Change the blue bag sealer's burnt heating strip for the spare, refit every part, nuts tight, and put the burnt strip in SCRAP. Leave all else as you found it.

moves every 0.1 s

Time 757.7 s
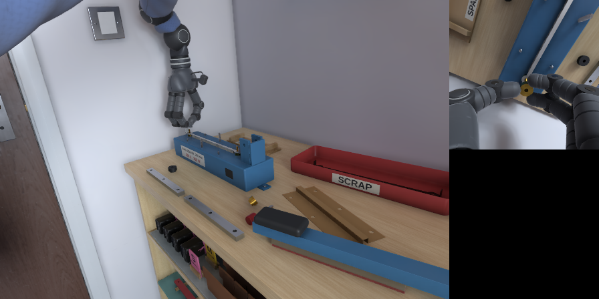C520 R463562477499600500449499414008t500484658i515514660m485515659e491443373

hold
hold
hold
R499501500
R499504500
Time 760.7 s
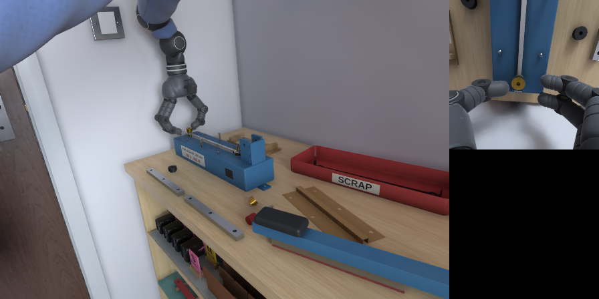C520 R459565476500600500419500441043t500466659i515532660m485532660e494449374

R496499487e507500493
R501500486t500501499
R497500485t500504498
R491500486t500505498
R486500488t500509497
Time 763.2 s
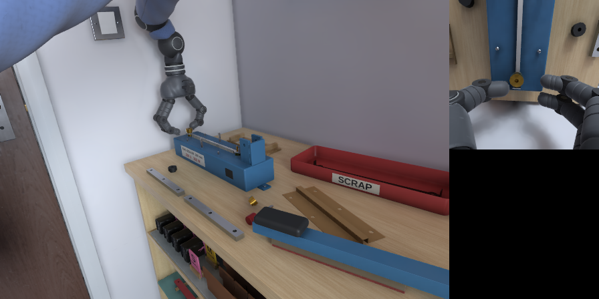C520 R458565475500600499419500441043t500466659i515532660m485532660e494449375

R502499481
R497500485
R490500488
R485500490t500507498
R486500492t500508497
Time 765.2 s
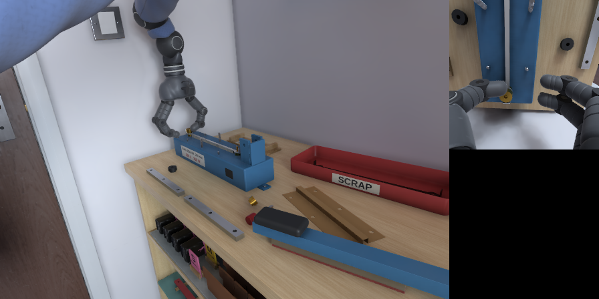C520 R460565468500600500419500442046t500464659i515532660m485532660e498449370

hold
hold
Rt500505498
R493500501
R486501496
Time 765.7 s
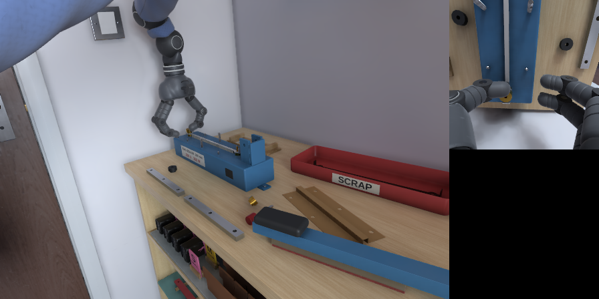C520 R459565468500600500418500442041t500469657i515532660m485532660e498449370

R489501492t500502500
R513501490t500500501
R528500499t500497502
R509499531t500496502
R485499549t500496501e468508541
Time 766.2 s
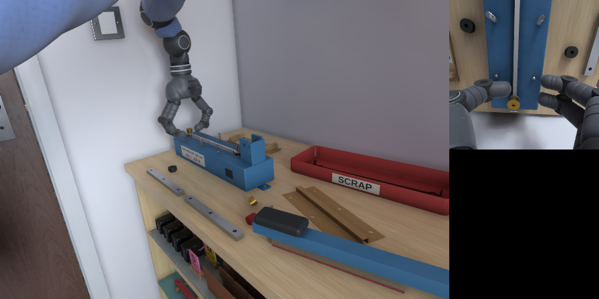C520 R463565471499600500419500441041t500469658i515532660m485532660e499450371

R479500524e481502522
R489498490e504498494
R499497478e513498485
R501499482e511500488
R495501486
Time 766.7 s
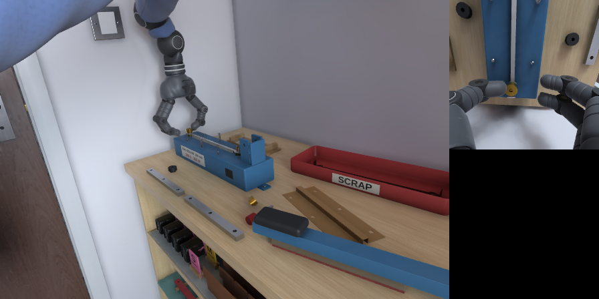C520 R460565471500600500419500441048t500462659i515532660m485532660e497449371

R489501489t500505499
R484500490t500507498
R489500491t500509498
R512501491t500508499
R528501501t500503500
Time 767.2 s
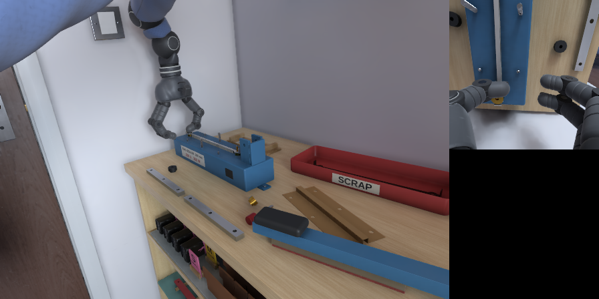C520 R460565465501600500419501441041t500468658i515532660m485532660e501449367

R510499532t500498500e485506522
R485499549t500497501e468507540
R479499523
R489498490
R499497478
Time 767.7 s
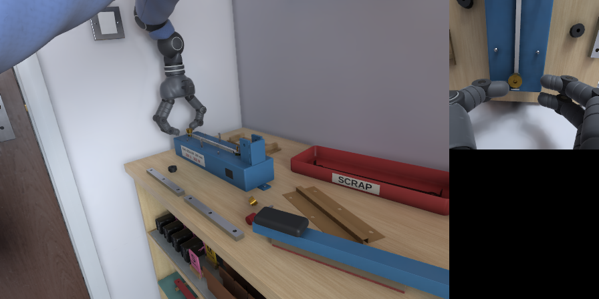C520 R458565475500600499419500441044t500465659i515532660m485532660e495450374

R501499482
R495501486
R489501489t500505498
R484500490t500507498
R489500491t500509497
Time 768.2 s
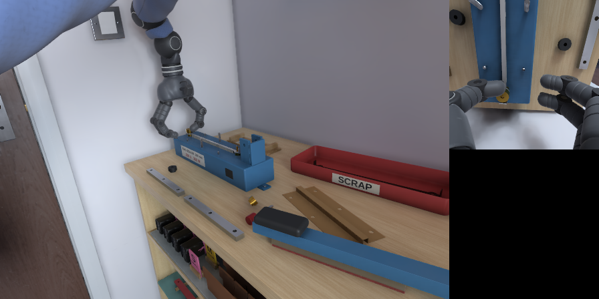C520 R458565467501600500419501442048t500462659i515532660m485532660e499449369

R512500491t500508498
R528501501t500503500e507502493
R510500532t500498501e484505522
R485499549e468508541
R480499523
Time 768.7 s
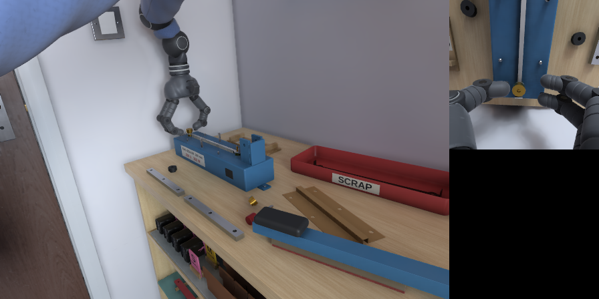C520 R461565476499600499419499441042t500467658i515532660m485532660e494451376

R489498489
R499497478
R501499483
R495501486
R489501488t500505499
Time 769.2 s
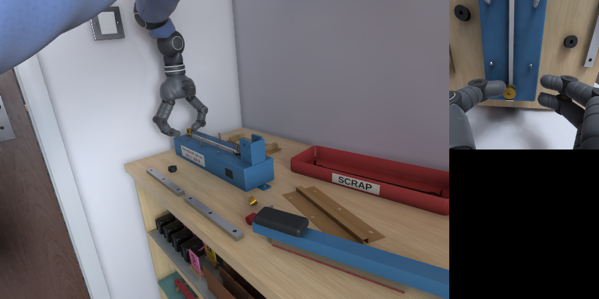C520 R460565470500600500419500441049t500461660i515532660m485532660e498449371

R484500490t500508498
R489500491t500509498
R512501491t500509498
R528501501t500502499
R510499531t500498500e485505521
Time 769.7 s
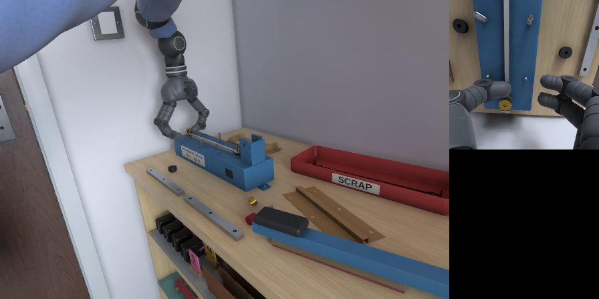C520 R463565466500600500419500441040t500469658i515532660m485532660e502450367

R485499548t500497501e467506540
R480499523
R489498490
R499497479
R501499482
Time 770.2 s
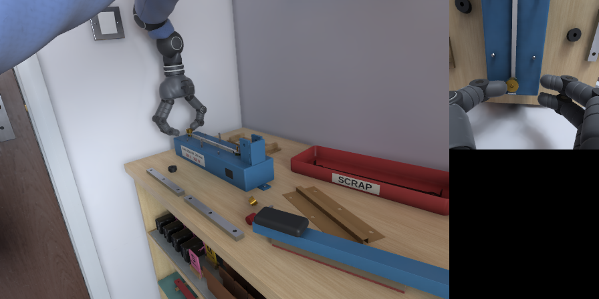C520 R459565473500600500419500441047t500463659i515532660m485532660e496450373

R496500486
R491500489t500505499
R491500493t500508498
Rt500511497
Rt500511496
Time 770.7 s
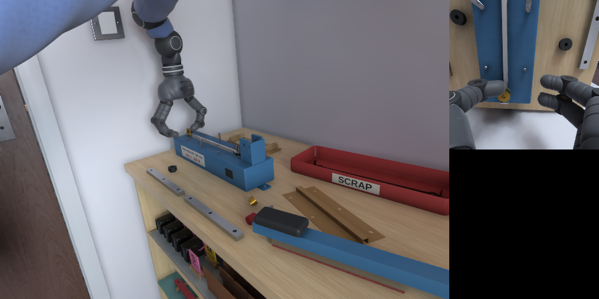C520 R459565468500600500419500442046t500463659i515532660m485532660e499449369

Rt500508498
R494502501
R489502498
R492502494t500502501
R515501491t500500501
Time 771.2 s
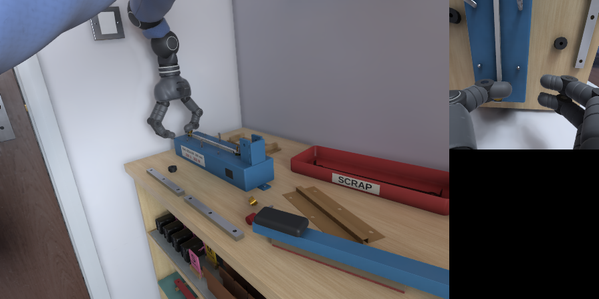C520 R457565466501600500419501441039t500471657i515532660m485532660e499449369

R529500499t500498502
R510499531t500496501e485505521
R484500549t500496501e468507541
R479500524e482504522
R489498490t500498500e505499494
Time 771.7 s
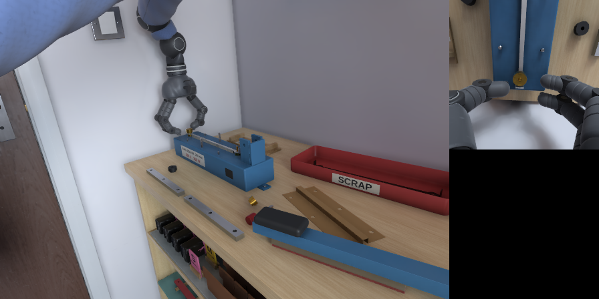C520 R459566477500600499419499441043t500467658i515532660m485532660e493451376

R499497478t500499500e513498485
R501499482e511500489
R495501486e508502492
R489501489t500505499e505502495
R484500490t500508498e502501498
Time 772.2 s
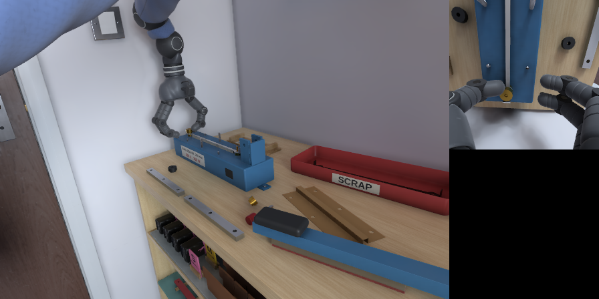C520 R459565468500600500419500441051t500459660i515532660m485532660e499449370

R490499490t500511497
R511500489t500514496
R526500500
R510500532t500499500
R485500549t500496501
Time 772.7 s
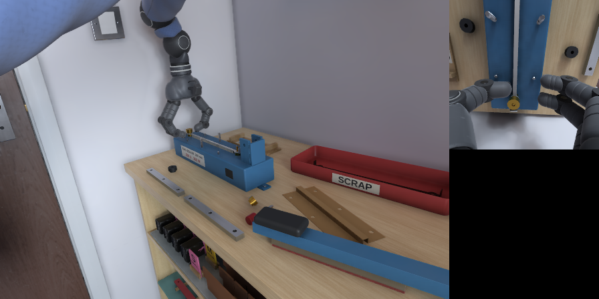C520 R463565471499600500419499441040t500470657i515532660m485532660e499451371

R480500523e481503522
R489498490t500498501e504496493
R499497478
R501498483
R495501486
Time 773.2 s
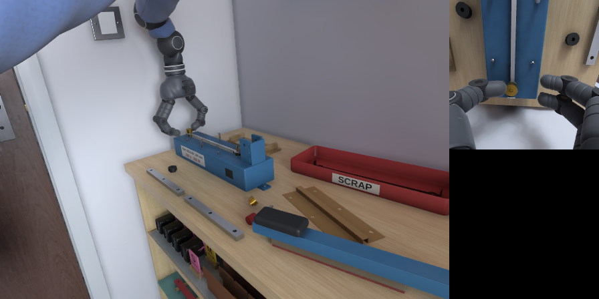C520 R460565471500600500419500441048t500462659i515532660m485532660e497450372

R491501489t500505499
R491501493t500509498
Rt500510497
Rt500512497
Rt500511497
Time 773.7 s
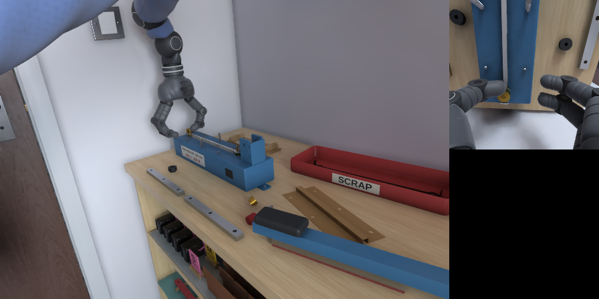C520 R459565468500600500419500442048t500462659i515532660m485532660e499449370

R496500501t500511497
R502501503
R511502503t500503500
R519501501t500499501
R520500502500494500500t500496502
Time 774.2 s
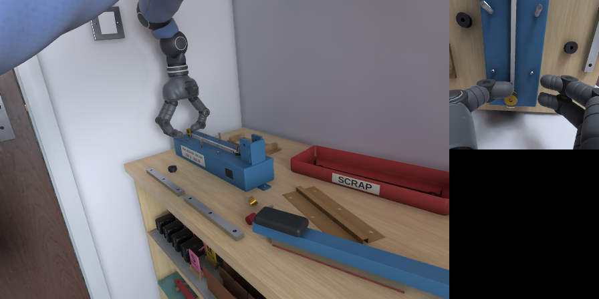C520 R463565469500600500419500441037t500473657i515532660m485532660e500450369

R511498509500477500500t500494502e492494504
R501498515500461500500e481488512
R493498517500455500500t500496501e478487514
R492499513500460500500t500505500i500494500m500495500
R495501506501477500500t500506500i500489500m500489500
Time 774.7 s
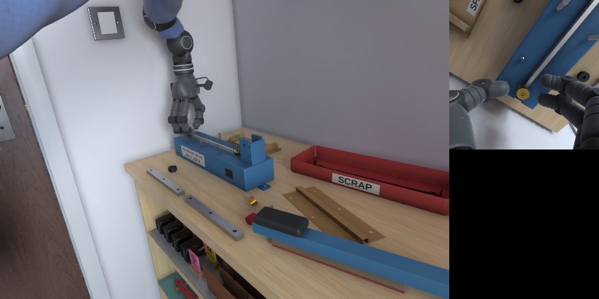C520 R465565475499600499470499405041t500468659i515531660m485531660e492444373

R499502501i500495500m500496500
Rt500503500i500495500m500495500
Ri500495500m500496500
Rt500502500
Rt500503500i500495500m500496500
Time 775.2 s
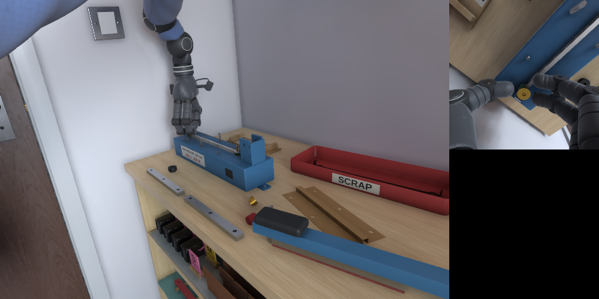C520 R465566475499600500476500403025t500474659i515521660m485522660e492444373

Rt500504500i500495500m500496500
Rt500504500i500495500m500496500
Rt500504500i500495500m500496500
Rt500504500i500495500m500495500
Rt500504500i500495500m500501500
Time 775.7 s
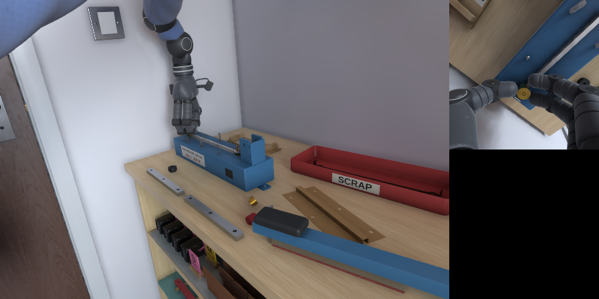C520 R465566475499600500476500403015t500479659i515515660m485518660e492444373

Rt500499500i500495500
Ri500495500
Ri500495500
Rt500507497i500497498m500495498
Rt500515493i500493495m500489495
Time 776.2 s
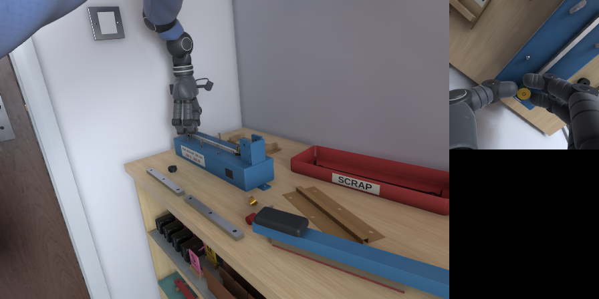C520 R465566475499600500476500403010t500480658i515507660m485519660e492444373

Rt500521488i500488491m500483492
R498499500500505499500m500484492
R497499498499522499500t500518489i500492496m500482491
R497498496500538500500t500517490m500481491
R497499496500545500500t500518489
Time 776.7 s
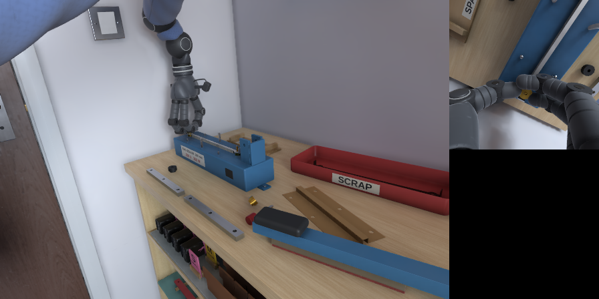C520 R464566476500600500448500415000t500485657i515498654m485517659e494448373

R497499496500540500500t500518489i500495498m500481491e510515501
R496499498500523500500t500518489
Rt500518489i500494497
hold
hold
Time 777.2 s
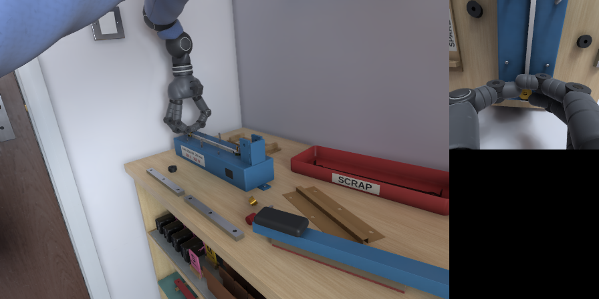C520 R464566475499600500420500440000t500485658i515497655m485517660e497451373

R497499498500515500500
R496499498500527500500e497499502
R496500499500520499500e493493502
R496500499500508499500e496498503
Rm500478488
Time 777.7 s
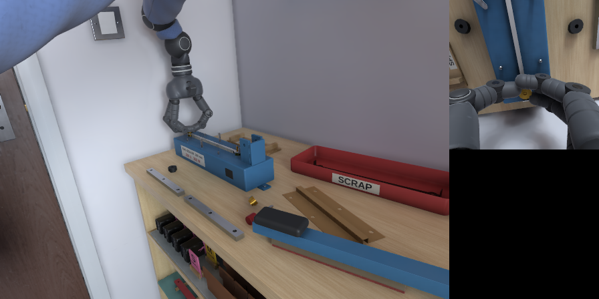C520 R464566474500600500408500462000t500485658i515497655m485518661e496450373

hold
Rt500515491i500497497m500483491
Rt500505497i500499499m500494497
Rt500499500i500501500m500501500
R497500500t500498500i500502500m500502500
R497500500t500497500i500504500m500503500
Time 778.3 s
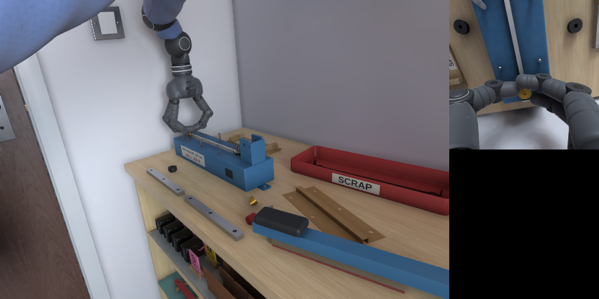C520 R464566474500600500407500462005t500482659i515498655m485520661e496450373

Rt500497500i500505500m500504500
Rt500491501i500520503m500508499
Rt500491501i500520504m500504499
Rt500494500i500517504m500500499
Rt500501499m500497499
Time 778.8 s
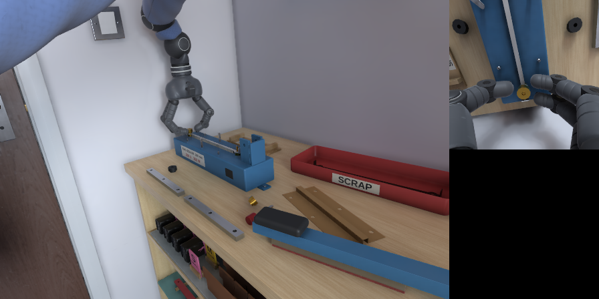C520 R463566474500600500407500463027t500473659i515519659m485525660e496450373

R499498500i500504502m500497500
R499492500i500502501
R500486497
R505481484
R512480469500501500500
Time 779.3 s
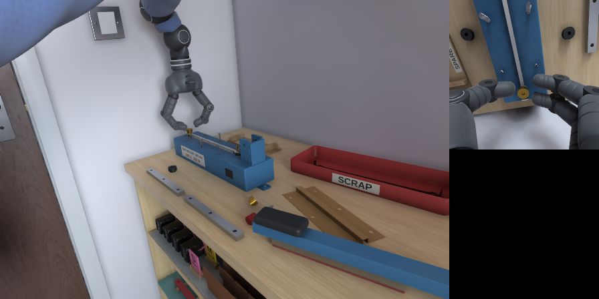C520 R465560470500600500407500463024t500476658i515522660m485523660e497447369

R517482459t500502499i500498499m500498499
R519486454499501500500t500500501i500499500m500499500e522489459
R519487453499501500500t500503499i500498499m500497499e520489458
R518487454499501500500t500500501i500500501m500499500e520491457
R518488454499501500500e519492456
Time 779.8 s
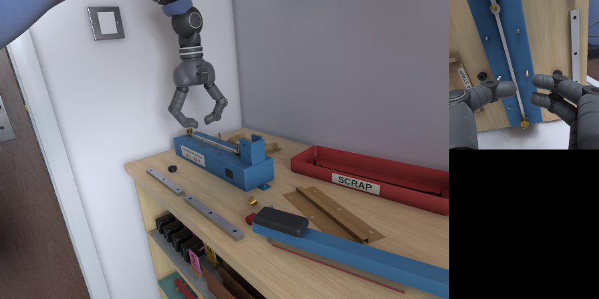C520 R477553445500600501406500465021t500477658i515521660m485521660e510440346

R519489454499501500500m500501500e518494455
R519490453499501500500e515493454
R518491453499501500500e505482454
R518491453499501500500e502481453
R518492453499501500500e507492453
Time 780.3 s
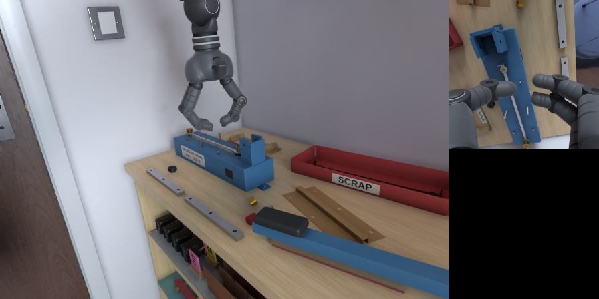C520 R489548419500600501406501466022t500477659i515521660m485522660e517433319

R519495453499501501500e511500452
R520498453499501501500e511504453
R519503454499501500500e511507455
R517511456e511511459
R514524463499501499500e513517468
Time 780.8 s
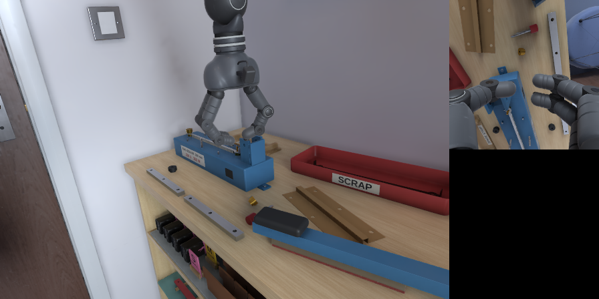C520 R501551395500600501405500468022t500477659i515521660m485522660e524435293

R511535471e515523480
R506543483499501500500e516525494
R502545493e516527503
R499540497e517531506
R499529499e514527504
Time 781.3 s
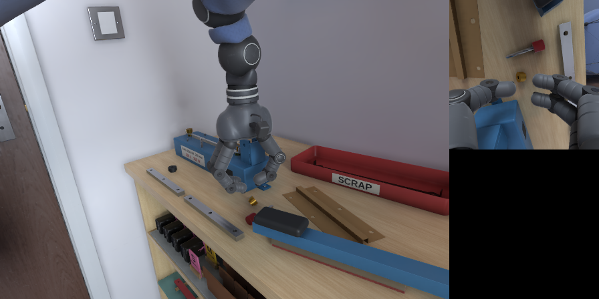C520 R504574388499600500405499469022t500477659i515521660m485522660e532448290

R499515500
hold
hold
R499498500
R500499500
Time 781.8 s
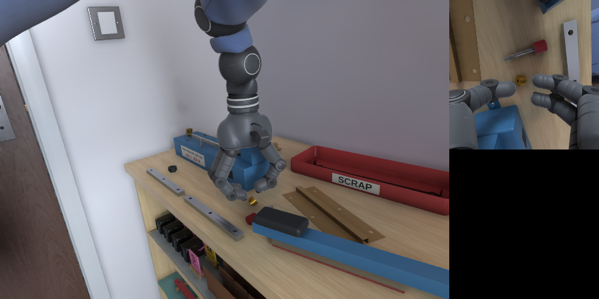C520 R504577388500600500405500469022t500477659i515521660m485522660e534452291

R506503501
R511507502
R508511502
R502513501
R499511500
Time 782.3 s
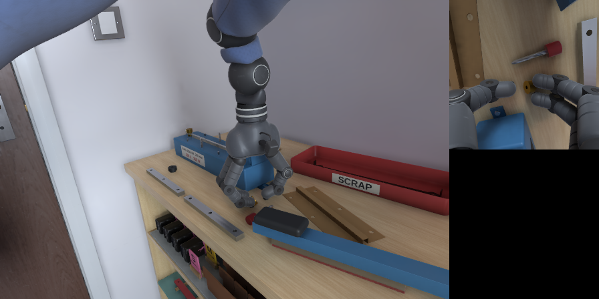C520 R507582389500600500405500469022t500477659i515521660m485522660e536455292

R499507500
R499503500
hold
hold
Rt500506500i500495500m500495501
hold
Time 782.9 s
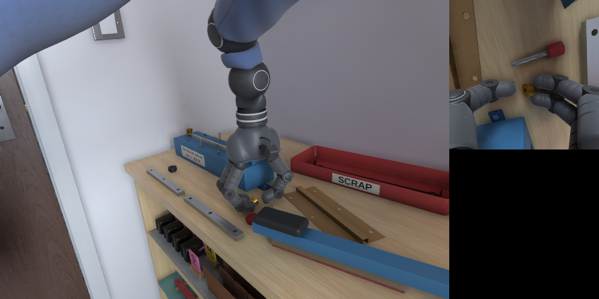C520 R507584389500600500405500469020t500478659i515520660m485521660e536457292

Ri500494500m500495500
Rt500503500i500494500m500494500
Rt500503500i500494500m500495500
Rt500503500i500494500m500495500
Rt500500499i500499499m500499499
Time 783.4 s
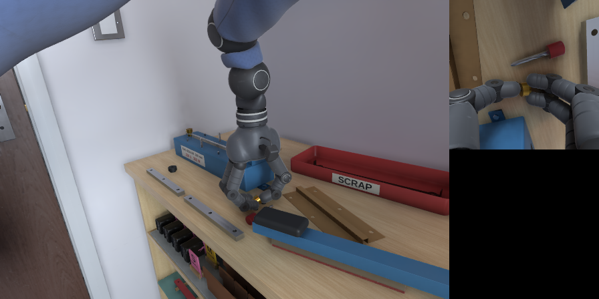C520 R507584389500600500405500469007t500483659i515512661m485514661e536457292

Rt500501497i500499498m500499498
Rt500502497m500499498
hold
R498497501t500503499i500498499m500497499
R498494501i500498500m500497500
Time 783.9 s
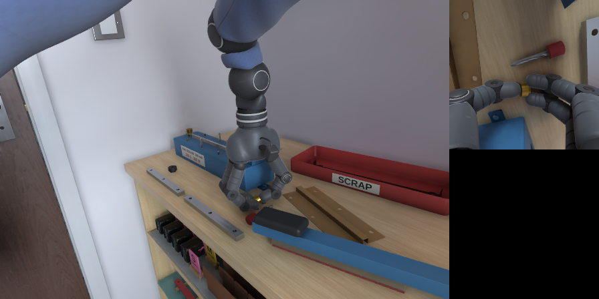C520 R507584389500600500405500469006t500484657i515512659m485513659e536457292

R499490500
R499488500e497493497
R499486500t500503499i500498499
R499484500
R499487500i500497499
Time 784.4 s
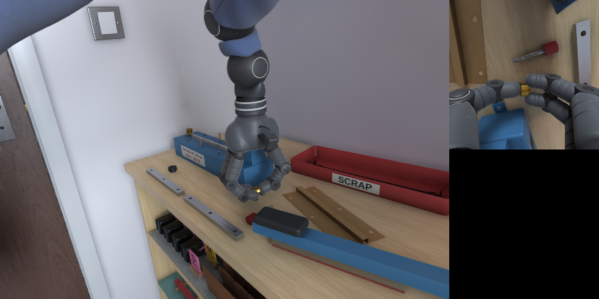C520 R507579389500600500405500469005t500484658i515511660m485512660e535453291

R499493500
hold
hold
R498486500
R498472501t500504499m500497499
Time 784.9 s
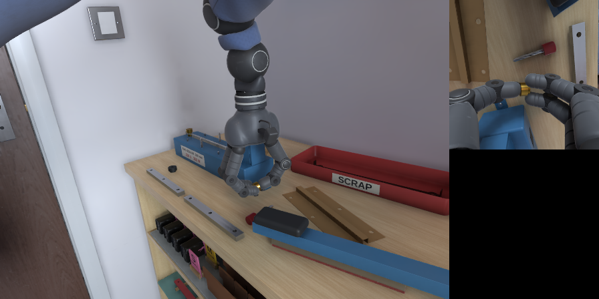C520 R507574389500600500405500469005t500484658i515511660m485512660e534451290

R498460502e490480492
R498454505e487476495
R497454515499501500500e487478505
R495460526499502500500e488481518
R494472538500503500500e490486532
